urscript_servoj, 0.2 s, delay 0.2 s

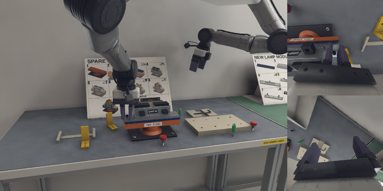R joints -40 0 0 140 -1 -87 0, 189 -233 209, 23 0 -97, 0 -100 0, 94. L joints 22 58 -82 111 33 -60 11, 248 295 91, 0 0 -100, 82 57 0, 16. Torso joints 651. Base. Camera -242 880 392, 55 -78 -28, -82 -58 0
servoj([-0.6971, -0.0076, -0.0021, 2.4409, -0.0092, -1.5160, -0.0035]) # right
rq_move(0) # right
servoj([0.3754, 1.0059, -1.4300, 1.9330, 0.5807, -1.0470, 0.1967]) # left
rq_move(212) # left
set_torso([0.651])
set_base([0.000, 0.000, 0.0000])

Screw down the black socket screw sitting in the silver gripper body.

servoj([-0.6971, -0.0076, -0.0022, 2.4390, -0.0096, -1.5141, -0.0034]) # right
servoj([0.3982, 1.0078, -1.4574, 1.9287, 0.5852, -1.0363, 0.1220]) # left
rq_move(255) # left
